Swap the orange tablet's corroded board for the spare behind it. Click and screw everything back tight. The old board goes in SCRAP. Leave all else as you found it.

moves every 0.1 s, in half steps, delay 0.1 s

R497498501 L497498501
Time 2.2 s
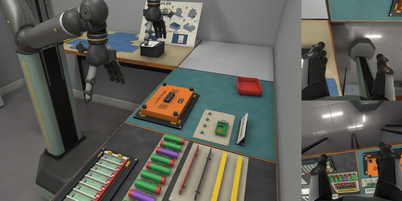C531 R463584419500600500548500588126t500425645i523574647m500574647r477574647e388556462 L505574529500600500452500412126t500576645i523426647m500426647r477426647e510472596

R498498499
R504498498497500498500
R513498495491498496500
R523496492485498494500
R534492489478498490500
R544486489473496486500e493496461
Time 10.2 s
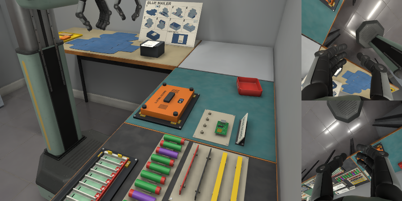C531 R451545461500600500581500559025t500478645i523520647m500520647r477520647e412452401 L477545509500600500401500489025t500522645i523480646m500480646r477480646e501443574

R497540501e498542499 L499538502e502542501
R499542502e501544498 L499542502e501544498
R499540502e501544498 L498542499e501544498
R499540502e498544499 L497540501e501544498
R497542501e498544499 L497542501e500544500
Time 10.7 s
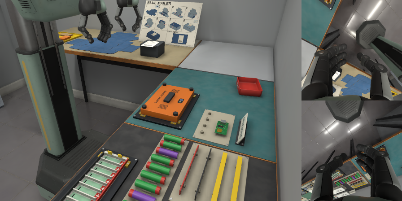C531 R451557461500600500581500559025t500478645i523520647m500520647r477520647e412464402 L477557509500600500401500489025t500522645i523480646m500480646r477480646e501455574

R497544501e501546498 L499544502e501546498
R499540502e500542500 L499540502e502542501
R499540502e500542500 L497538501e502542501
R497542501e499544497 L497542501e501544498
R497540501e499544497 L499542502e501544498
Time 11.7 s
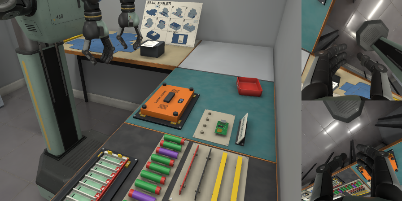C531 R451576461500600500581500559025t500478645i523520647m500520647r477520647e411485402 L477576509500600500401500489025t500522645i523480646m500480646r477480646e500476574

hold
hold
B501500500
B506498501
B516494503
B527490505
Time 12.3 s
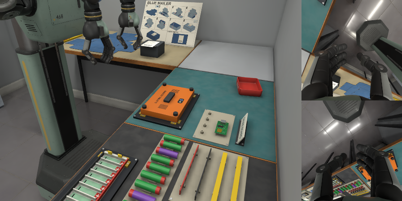C531 R451576461500600500581500559025t500478645i523520647m500520647r477520647e412485401 L477576509501600500401501489025t500522645i523480646m500480646r477480646e501476574

R503504495502500501500 B536487507
B543485508
B549483509
B552482510
B552481510
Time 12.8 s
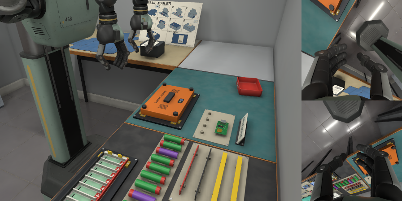C531 R468576446500600500579500561025t500478645i523520647m500520647r477520647e430486386 L493576495500600500401500486025t500522645i523480646m500480646r477480646e514477561

B551482510
B547483509
B542485508
B535488507
B525491505
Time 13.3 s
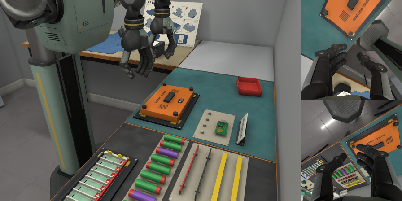C531 R490576428500600500577500564025t500478645i523520647m500520647r477520647e454485366 L513576477500600500402500482025t500522645i523480646m500480646r477480646e532476544

B514495503
L494498505
hold
hold
hold
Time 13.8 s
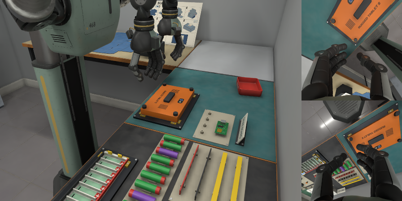C531 R496576424500600500576500565025t500478645i523520647m500520647r477520647e461485361 L518576474501600500402501481025t500522645i523480646m500480646r477480646e537476540

hold
hold
hold
hold
hold
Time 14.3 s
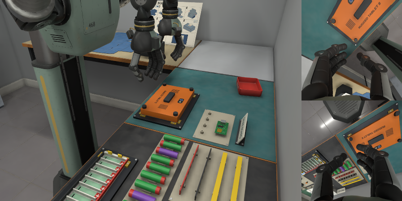C531 R496576423500600500576500565025t500478645i523520647m500520647r477520647e461486361 L519576474500600500402500481025t500522645i523480646m500480646r477480646e537477540

hold
R496516502500508500500e503498502 L497516498500508500500
R495536504501518498500e507498507 L493534495500518500500
R493554507501530498500e518516505 L489552495501530498500
R490568508501538498500e527538499 L487566491499538497500
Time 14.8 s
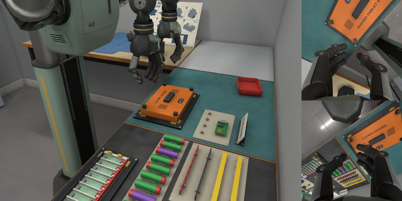C531 R496580424500600500580499560025t500478645i523520647m500520647r477520647e462485362 L518580473500600500401500488025t500522645i523480646m500480646r477480646e538478538

R490574508501540498500e531550497 L485572490499540497500
R490572508502538497500e528550498 L487570491499538497500
R491558506501528498500 L489554495498528499500
R494540505501518498500 L494538498498518499500
R498518503501508498500 L497518501498510499500
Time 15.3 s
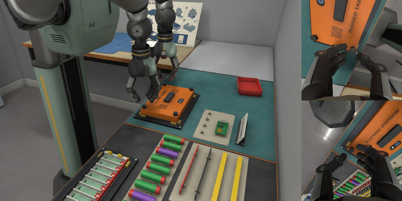C531 R493599425502600501595498530025t500478645i523521647m500520647r477520647e470496362 L515598471502600500402502522025t500522645i523480646m500480646r477480646e543488526

R497504501
hold
hold
L499500502
hold
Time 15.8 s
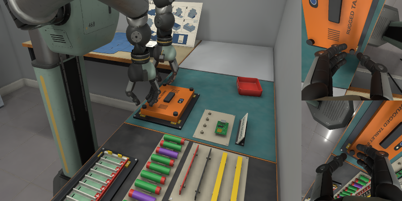C531 R493601426502600501596497526025t500478645i523521647m500520647r477520647e470499362 L515601470503600499403503526025t500522645i523480646m500480646r477480646e544489525

hold
R500498500
hold
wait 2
R499500502499502502500 L497500501502500501500
R499502502498502503500 L497502501502498504500
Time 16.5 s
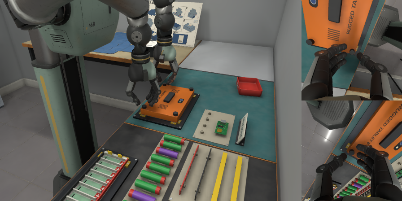C531 R494601425502600501596497526025t500478645i523521647m500520647r477520647e470499362 L515601471502600499403503526025t500522645i523480646m500480646r477480646e544489525

R500504500498500503500 L497504501502498504500
R500508500 L499506502
R499510502 L497508501
R499508502500500500500 L497508501
R499508502 L497510501
